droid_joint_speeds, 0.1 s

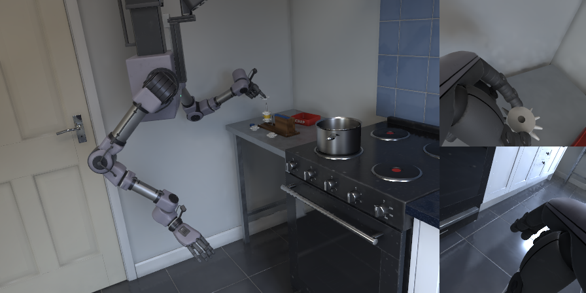R joints -52 6 103 113 24 -65, 116 -285 597, 31 9 -95, 66 -74 15, 96, tips 15 -12 123, 26 105 124, 5 106 125, -16 106 122, -40 102 103. L joints 8 40 116 -2 -94 122, 508 530 1028, 71 3 -71, 16 -98 12, 17, tips 15 -23 125, 22 -65 126, 5 -45 66, -12 -42 58, -27 -39 53. Torso joints 437. Camera 246 -1554 1476, -1 94 -33, 99 -3 -10

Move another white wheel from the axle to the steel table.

[0.00, 0.01, 0.00, 0.01, 0.00, 0.00, 0.00, 0.000, 0.000, 0.000, 0.000, 0.000, 0.000, 0.000, 0.000, 0.000, 0.000, 0.000, 0.000, 0.000, 0.000, 0.000, 0.17, -0.06, -0.42, -0.29, -0.21, 0.35, 0.98, 0.000, 0.000, 0.000, 0.000, 0.000, 0.000, 0.000, 0.000, 0.000, 0.000, 0.000, 0.000, 0.000, 0.000, 0.000, 0.000]
